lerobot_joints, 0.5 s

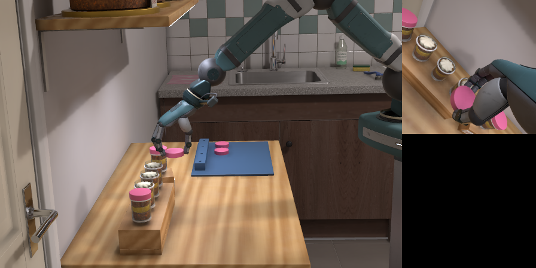R joints 21 37 93 13 0, 663 -216 177, -1 0 -100, 94 -35 -1, 47, tips 15 16 124, 22 77 125, 4 77 125. Torso joints 696. Base. Camera 1238 1236 643, -40 -88 -26, -91 42 -3
{"j1.pos": 21.0, "j2.pos": 37.2, "j3.pos": 93.3, "j4.pos": 13.1, "j5.pos": -0.4, "grip.pos": 48, "thumb_x.pos": 15.2, "thumb_y.pos": 15.5, "thumb_z.pos": 124.3, "index_x.pos": 21.6, "index_y.pos": 77.3, "index_z.pos": 125.4, "middle_x.pos": 3.9, "middle_y.pos": 76.7, "middle_z.pos": 125.1, "t1.pos": 696.1, "forward.pos": 0.0, "left.pos": 0.0, "turn_left.pos": 0.0}

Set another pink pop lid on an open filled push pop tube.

{"j1.pos": 12.3, "j2.pos": 47.6, "j3.pos": 74.2, "j4.pos": 21.6, "j5.pos": 0.2, "grip.pos": 33, "thumb_x.pos": 16.1, "thumb_y.pos": 23.7, "thumb_z.pos": 123.6, "index_x.pos": 21.4, "index_y.pos": 71.7, "index_z.pos": 124.7, "middle_x.pos": 4.1, "middle_y.pos": 74.4, "middle_z.pos": 124.5, "t1.pos": 696.1, "forward.pos": 0.1, "left.pos": 0.0, "turn_left.pos": 0.0}
